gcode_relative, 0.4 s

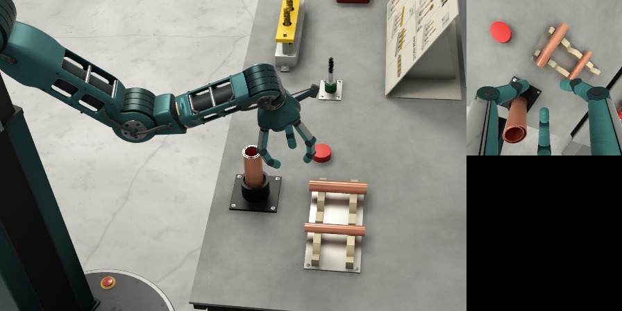R 531 310 144, 26 -2 -97, 44 -89 14, 60, tips 0 -38 153, 33 19 153, -33 19 153. Base. Camera 1096 -691 1308, -41 57 -71, 86 51 -8

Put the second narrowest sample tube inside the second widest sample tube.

G91 G1 X14.8 Y15.1 Z-34.3 A-3.3 B-8.9 C13.3 S60.0
